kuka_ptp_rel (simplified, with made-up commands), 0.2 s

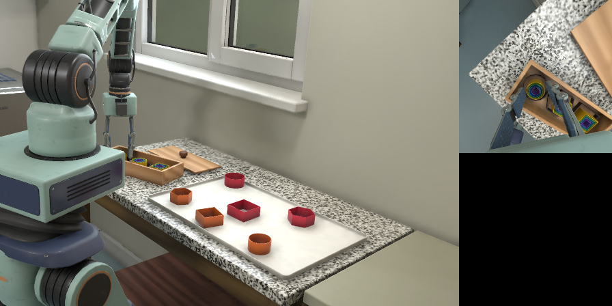R joints -13 50 20 94 -24 41 -3, 502 243 46, -1 0 -100, 73 -68 -1, 53. Torso joints 371. Base. Camera -702 -750 557, 85 43 -31, 47 -88 6

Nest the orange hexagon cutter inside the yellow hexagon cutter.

GRIP(58.6)
